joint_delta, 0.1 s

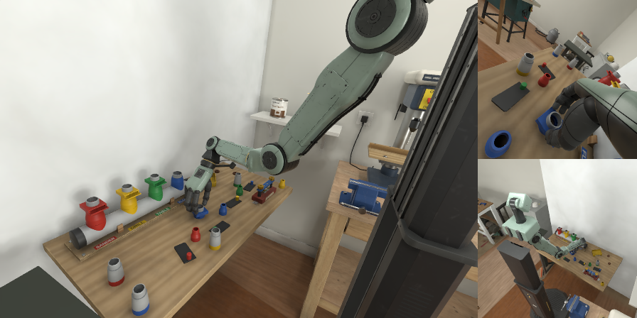R joints 24 22 62 35 -96 -109, 552 -90 50, 0 0 -100, 10 100 0, 47, tips 20 23 148, 31 89 150, 8 90 149, -14 49 80. Torso joints 799. Base. Camera 120 588 610, 35 -85 -38, -90 -41 10

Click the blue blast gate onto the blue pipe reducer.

R500500499500501500499t500500500i500498500m500500500r500500500 B500500500
